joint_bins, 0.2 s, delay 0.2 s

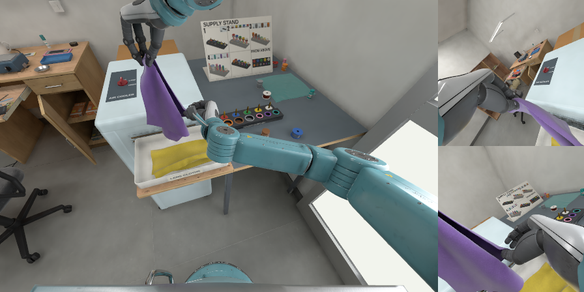R joints 65 13 -79 100 -8 -67 150, 573 96 180, 49 79 -36, 85 -53 0, 14, tips 15 32 124, 21 61 125, 4 61 126. L joints 133 7 -117 80 84 -114 123, 549 173 353, 13 32 -94, -34 -88 -34, 0, tips 14 -38 125, 20 -50 125, 5 -48 125. Torso joints 308. Base. Head 0 50. Camera 145 0 519, 64 0 -77, 0 -100 0

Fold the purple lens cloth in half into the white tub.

128 127 128 127 128 128 128 38 128 128 128 128 128 128 128 128 128 128 128 128 128 128 128 128 0 128 128 128 128 128 128 128 128 128 128 128 128 128 128 128
